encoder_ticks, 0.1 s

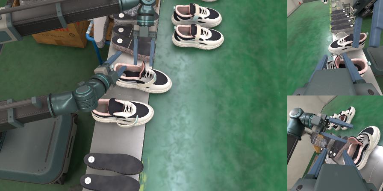R joints -20 80 83 54 -56 -9, 648 221 207, 28 83 -49, 34 -56 -75, 48. L joints 21 140 176 51 -105 -106, 728 241 176, 4 -79 -61, -100 0 -6, 48. Torso joints 584. Camera 789 -225 1087, -4 34 -94, 99 12 0
1819,80,83,2667,1406,1949,48,2288,140,176,2625,859,843,48,584

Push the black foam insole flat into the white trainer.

1817,81,83,2656,1404,1955,48,2286,140,176,2616,862,842,48,612
